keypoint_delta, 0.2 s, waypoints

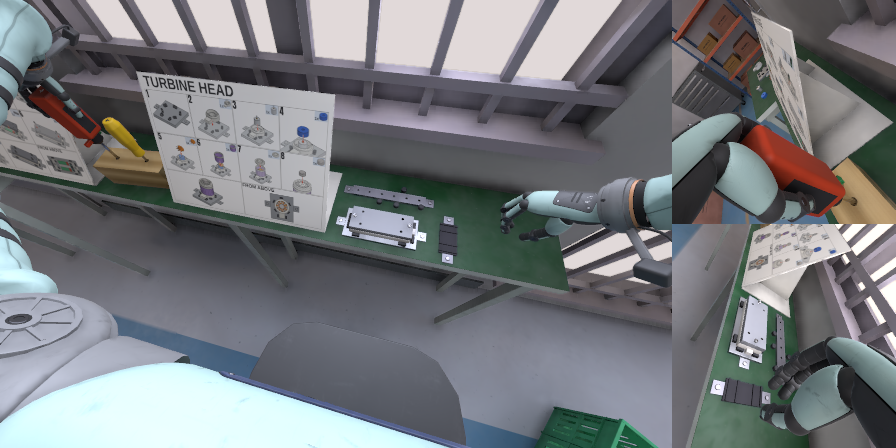R 290 379 191, 0 100 0, -72 0 70, 14, tips 13 27 105, 20 53 105, 6 53 105. L -602 335 475, -2 100 1, 99 2 -13, 36, tips 12 -14 104, 17 -62 105, 3 -63 105. Base. Head 14 52. Camera 1322, -3 87 49, 100 4 0

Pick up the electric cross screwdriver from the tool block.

R501500499504500497497500504t500500500i500500500m500500500 L500460500485500502515500498t502473493i500517496m500510497 B500499500
